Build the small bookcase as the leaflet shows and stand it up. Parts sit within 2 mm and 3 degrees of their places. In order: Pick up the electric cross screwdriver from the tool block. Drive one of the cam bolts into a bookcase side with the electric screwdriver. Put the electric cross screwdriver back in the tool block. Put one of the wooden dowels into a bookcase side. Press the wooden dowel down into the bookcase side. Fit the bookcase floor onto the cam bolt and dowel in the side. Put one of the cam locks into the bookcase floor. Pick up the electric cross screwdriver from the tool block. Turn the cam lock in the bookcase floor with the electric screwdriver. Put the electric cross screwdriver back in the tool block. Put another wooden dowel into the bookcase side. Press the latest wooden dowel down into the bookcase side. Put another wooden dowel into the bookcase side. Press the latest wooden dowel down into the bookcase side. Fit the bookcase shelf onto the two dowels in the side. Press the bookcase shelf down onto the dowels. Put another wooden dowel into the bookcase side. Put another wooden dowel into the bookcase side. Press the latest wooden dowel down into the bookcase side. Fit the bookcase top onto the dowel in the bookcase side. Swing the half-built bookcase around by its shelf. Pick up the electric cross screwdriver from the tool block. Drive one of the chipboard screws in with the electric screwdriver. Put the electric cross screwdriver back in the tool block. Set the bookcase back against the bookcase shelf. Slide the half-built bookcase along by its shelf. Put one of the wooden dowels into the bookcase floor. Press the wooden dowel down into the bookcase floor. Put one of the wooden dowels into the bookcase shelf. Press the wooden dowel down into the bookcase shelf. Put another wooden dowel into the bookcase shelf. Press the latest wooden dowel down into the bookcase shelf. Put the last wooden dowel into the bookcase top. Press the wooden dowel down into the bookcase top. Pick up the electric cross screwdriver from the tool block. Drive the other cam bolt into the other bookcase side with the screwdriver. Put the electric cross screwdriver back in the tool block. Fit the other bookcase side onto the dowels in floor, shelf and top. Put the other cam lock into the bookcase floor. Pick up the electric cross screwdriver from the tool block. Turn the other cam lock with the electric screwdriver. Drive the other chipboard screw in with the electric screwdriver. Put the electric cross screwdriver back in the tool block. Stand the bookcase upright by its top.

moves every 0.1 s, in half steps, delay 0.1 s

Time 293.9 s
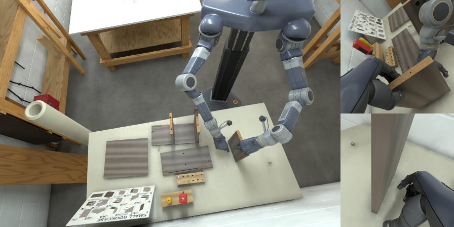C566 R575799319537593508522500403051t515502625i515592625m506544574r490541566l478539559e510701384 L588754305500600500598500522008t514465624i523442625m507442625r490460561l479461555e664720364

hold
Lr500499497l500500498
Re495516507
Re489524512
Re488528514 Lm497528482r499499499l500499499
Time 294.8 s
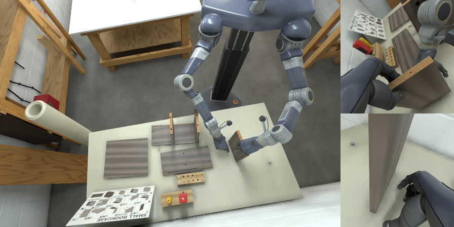C566 R575799319537593508522500403051t515502625i515592625m506544574r490541566l478539559e506709389 L588754305500600500598500522008t514465624i523442625m507442626r490459557l478459552e664720364

Re490554532
Re494558533
Re498560533
Re503560534
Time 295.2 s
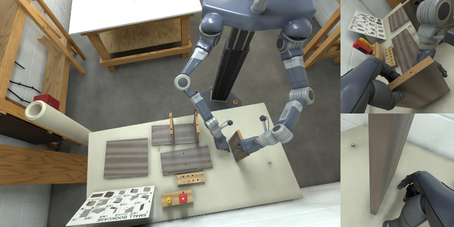C566 R576798319536593508523499403051t515502625i515592625m506544574r490541566l478539559e504720396 L589754306500600500598500522008t514465624i523442625m507442626r490458556l478459551e664720365

Re509560535
Re515560536 L490500497
Re519558536
Re525556533
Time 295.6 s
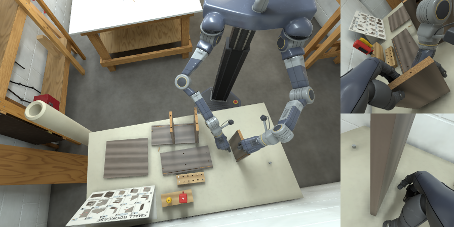C566 R576797319536593507523498403051t515502625i515592625m506544574r490541566l478539559e507731403 L589754306500600500597500522008t514465624i523442625m507442626r490458556l478459551e663719364

Re529554533
R491516505e535552532
Re538548529
R491508507502502500500e532540528 L494496497
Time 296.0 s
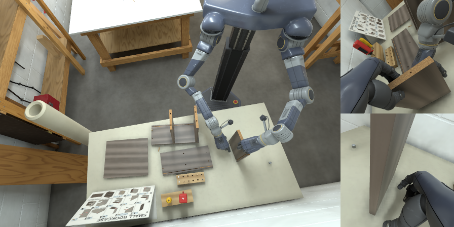C566 R575799320537593508523500403051t515502625i515592625m506544574r490541566l478539559e513742410 L588754306500600499598500522008t514465624i523442625m507442626r490458556l478459551e663719364

R487464510494502503500e508520529 L499474504e509484495
R485434526489504508500 L508454517
R480412533485506512500 L513444541
R475402536483506512500 L514448563
